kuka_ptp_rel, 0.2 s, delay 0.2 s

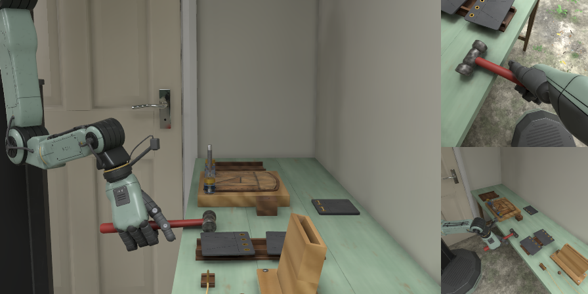R joints -10 1 105 10 -90 58, 499 165 791, -23 61 -76, 69 -45 -57, 0, tips 79 115 95, 29 61 97, 7 56 85, -16 60 93. Torso joints 664. Base. Camera 1588 -480 1210, -78 60 -16, 61 79 0

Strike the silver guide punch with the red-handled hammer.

PTP_REL {A1 -0.27, A2 -0.17, A3 0.82, A4 -0.61, A5 -0.08, A6 0.49}
GRIP(0.3)
SET_index({index_x -0.1, index_y -0.4, index_z -1.2})
SET_middle({middle_x 0.0, middle_y -0.7, middle_z -1.1})
SET_ring({ring_x 0.0, ring_y -0.5, ring_z -1.8})
